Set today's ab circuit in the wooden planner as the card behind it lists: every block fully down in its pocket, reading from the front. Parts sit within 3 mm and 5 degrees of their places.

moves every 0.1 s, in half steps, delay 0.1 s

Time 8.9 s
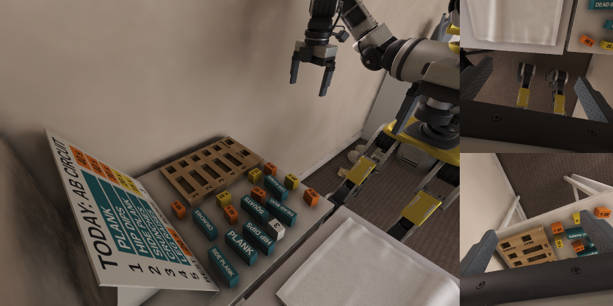C537 R561562418500600500552500414110e585495485 L587552325500600500448500586110e655510304

hold
B502500504
B508500516
B516500532
L500502496 B523501546
R500500496 B528502556
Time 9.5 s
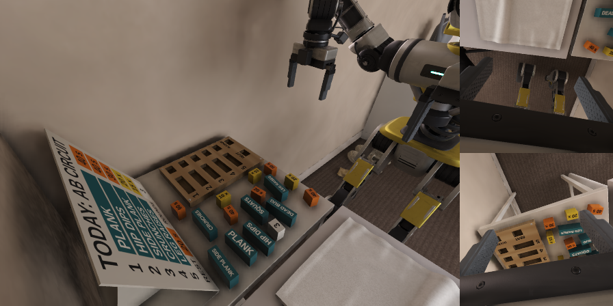C537 R556562405500600500559500419110e574495474 L590552315500600500441500581110e660510300

B532502564
B534502568
R498502499 B534502568
B532502564
B528502557
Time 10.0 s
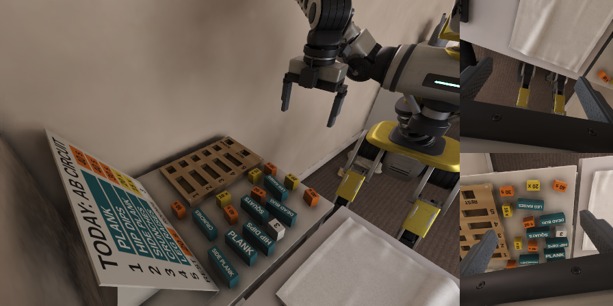C537 R548562365500600500577500437110e548494436 L604552286500600500423500563110e675510289

B522501546
R501498503 B516500532
B508500517
hold
R500500504 L498498504
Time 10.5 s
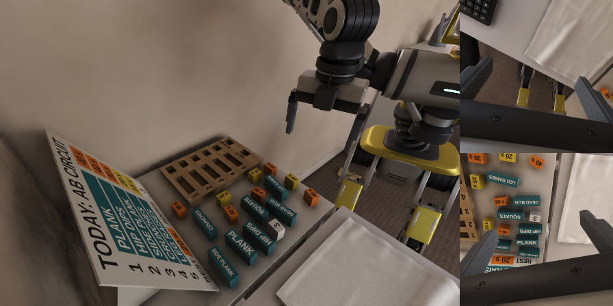C537 R548562348500600500584500445110e540494419 L612552275500600500416500555110e682510286

hold
hold
hold
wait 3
R496500505500504500500
R486500511501510503500
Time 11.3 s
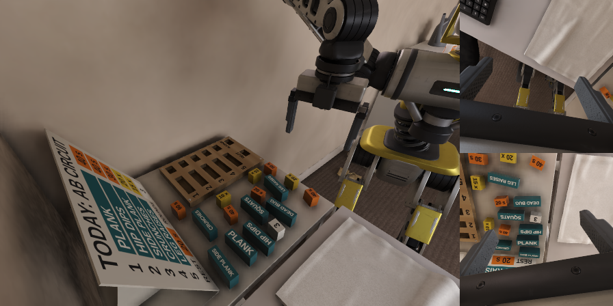C537 R548562349500600500584500445110e540495420 L611552276500600500416500555110e681510286

R477498518500516504500
R472498525499522506500
R466498533499528506500e510498533
R460498541499534508500e513498541
R457500547499540508500e510502546
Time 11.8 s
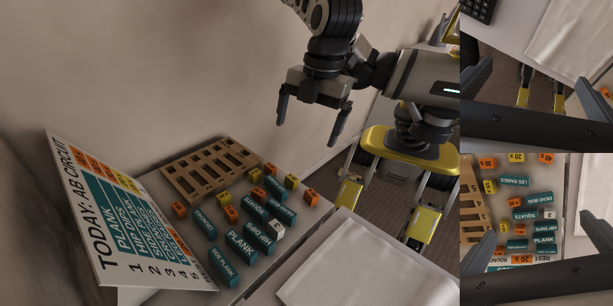C537 R540562356495600500570504429110e541495428 L611552276500600500416500555110e681510286

R454504554499544508500e509508550
R454506560499548508500e512512553
R458510565498552505500
R465514565497554503500
R469520565497554503500
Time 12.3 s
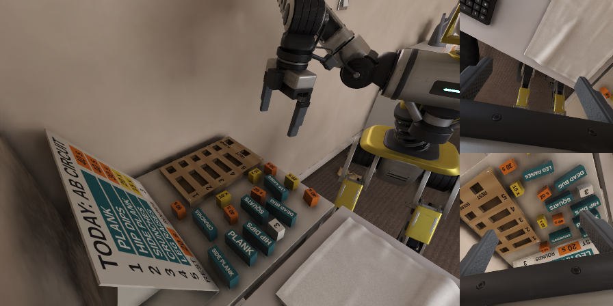C537 R528564372490599501531505405110e544500444 L611552276500600500416500555110e681510286

R476528564497554503500e509534554
R484534561496554500500e506542555
R491538555495552498500e506546551
R497542547495550496500e503548543
R504546537496548494500e498552534
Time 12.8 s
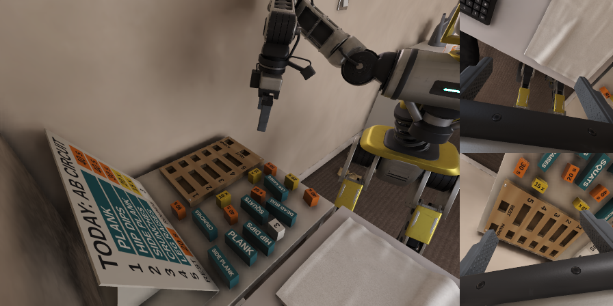C537 R523573388491600501480499402110e546512458 L611552276500600500416500555110e681510286

R509548528498544495500e495554531
R515548520498540495500e494554524
R519546511498538495500e491552516
R520542504498534495500e490552513
R521540498498530495500e489546506
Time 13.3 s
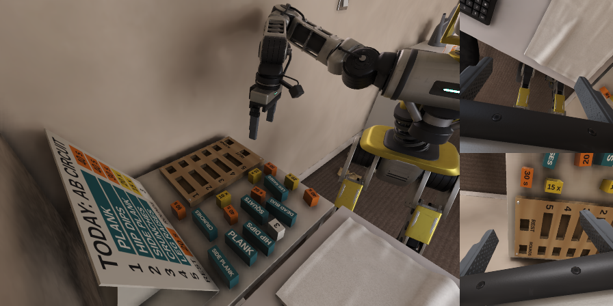C537 R527586394497600501443499418110e544526464 L611552276500600500416500555110e681510286

R522536494500526496500e487542501
R520530494499522497500e490536498
R519526491498518499500e491530496
R517522490501516498500e488528497
R515518491501514498500e489524495
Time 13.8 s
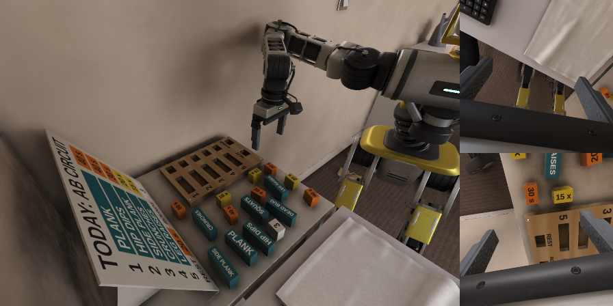C537 R532594392500600500426500432110e541536464 L611551276500600500416500555110e681510286

R512514492500510500500e493518497
R510510493500508500500e493512495
R507508494500506500500e495506496
R504504495500504500500e496506498
hold
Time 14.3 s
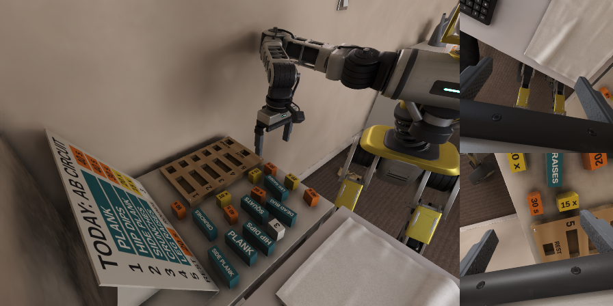C537 R535598390500600500421500439110e539539462 L611552276500600500416500555110e681510286

hold
hold
R500502500500500500482
R500506500500500500463
R500522500
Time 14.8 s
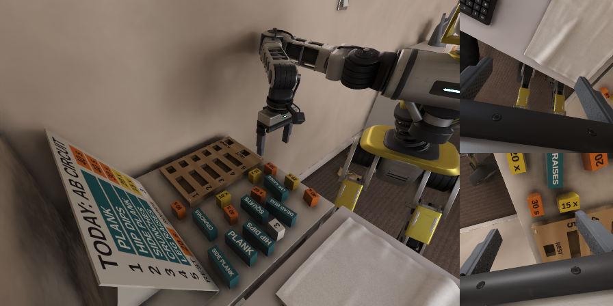C537 R535598390500600500420500439073e539539462 L611552276500600500416500555110e681510286

R500538500500500500482
R501554503
R501560503500500500481
R500546500
R500528500
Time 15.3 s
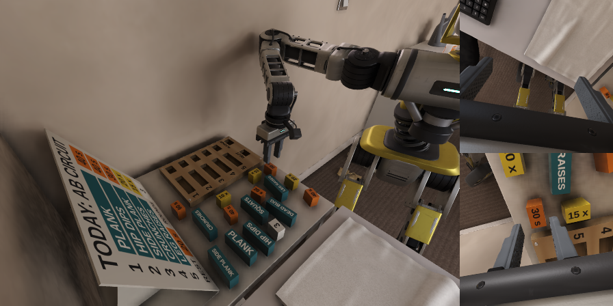C537 R535611391500600500420500439036e538540461 L611552276500600500416500555110e681510286

R500514500
hold
hold
hold
R500510500
R501520498
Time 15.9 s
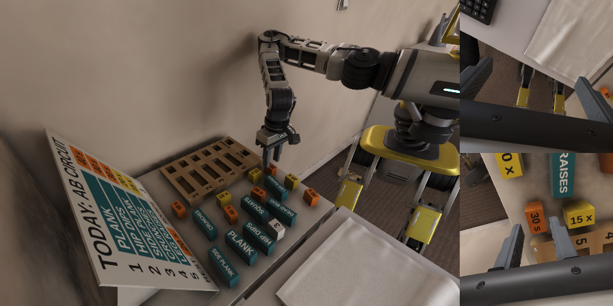C537 R535613391500600500420500439036e537540460 L611552276500600500416500555110e681510286

R501526498
R501526498
R500520500
R500512500498500499464
hold
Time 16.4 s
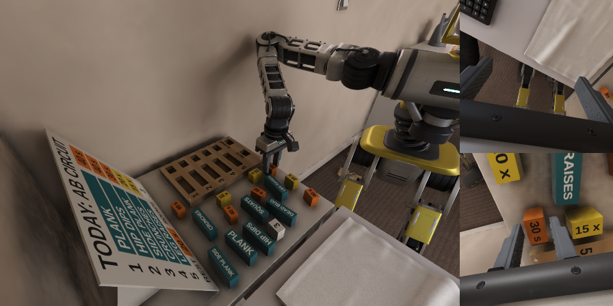C537 R535620390500600500420500439031e536541458 L611552276500600500416500555110e681510286

hold
hold
hold
R497488501
R490472502
R468448508
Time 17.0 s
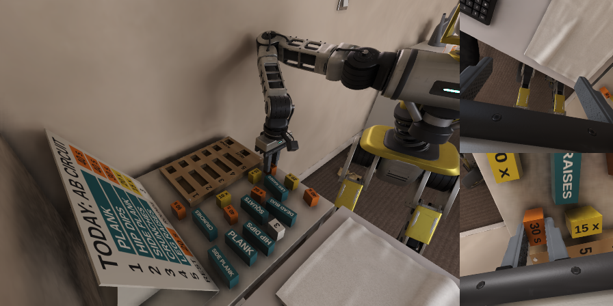C537 R535617390500600499420500439023e537540460 L611552276500600500416500555110e681510286

R442434514
R414444521500498500500
R392466527502496501500
R380484530e491514491
R375496530500498500500
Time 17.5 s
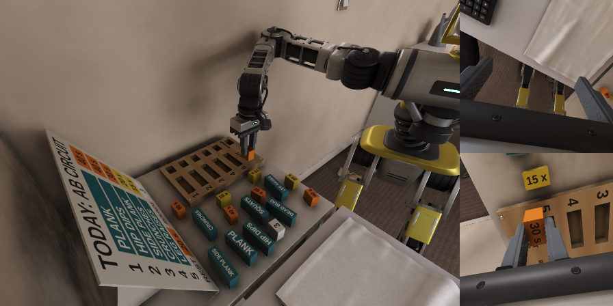C537 R510605397501600500421501438023e539539462 L611552276500600500416500555110e681510286

R375502530499498502500
R377510531501496503500
R384524530
R397536526
R424534519501498503500
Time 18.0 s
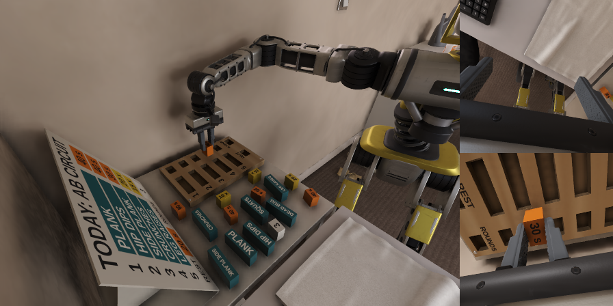C537 R477609405501600499423500437023e531544452 L611552276500600500416500555110e681510286

R454526510
R479514504
hold
R500502500
hold
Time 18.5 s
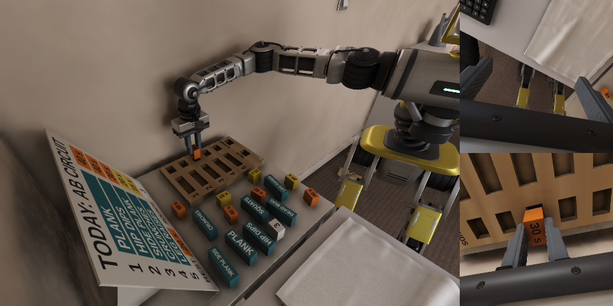C537 R471613406500600500423500436023e529546448 L611552276500600500416500555110e681510286

R500500500
hold
R500502500
R501506498
R501510498
R500512500
R500512500
